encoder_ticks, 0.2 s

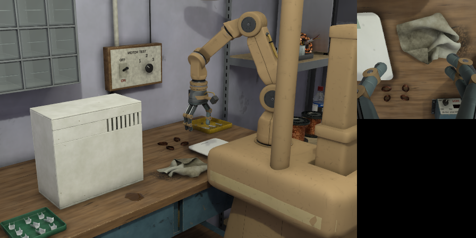R joints -19 15 116 -16 57 -86, 312 86 169, 0 -1 -100, 0 100 -1, 77, tips 0 -47 122, 10 45 123, -10 45 123. Torso joints 459. Camera -624 1014 578, 72 -64 -28, -67 -75 0
1833,2222,3368,1869,2698,1068,77,0,-47,122,10,45,123,-10,45,123,459

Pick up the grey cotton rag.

1774,2292,3394,1908,2580,1160,73,0,-48,123,10,41,123,-10,41,123,459
